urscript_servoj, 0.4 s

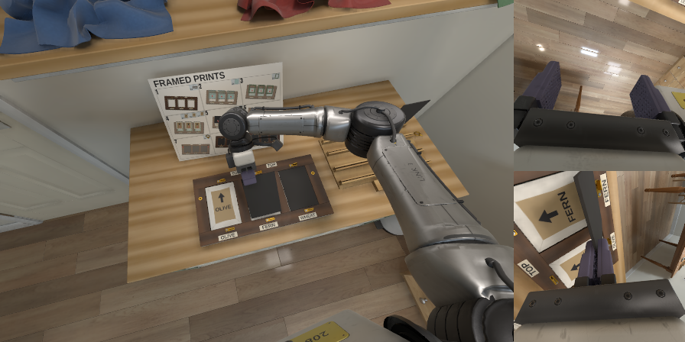R joints 73 24 -90 88 111 -99 -17, 431 -74 965, -64 2 -77, -76 12 64, 2. L joints 35 131 -11 139 134 -84 29, 220 380 1282, 0 0 -100, 0 -100 0, 94. Torso joints 475. Base. Head -20 66. Camera 216 -20 1521, 38 -14 -91, -34 -94 0
servoj([1.2677, 0.4172, -1.5661, 1.5381, 1.9368, -1.7211, -0.2951]) # right
rq_move(249) # right
servoj([0.6174, 2.2926, -0.1911, 2.4276, 2.3447, -1.4599, 0.5107]) # left
rq_move(0) # left
set_torso([0.475])
set_base([0.000, 0.000, 0.0000])
set_head([-0.3481, 1.1511])

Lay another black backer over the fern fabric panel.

servoj([1.2475, 0.4085, -1.5710, 1.5127, 1.9227, -1.7147, -0.3169]) # right
rq_move(255) # right
set_base([0.000, 0.000, 0.0001])
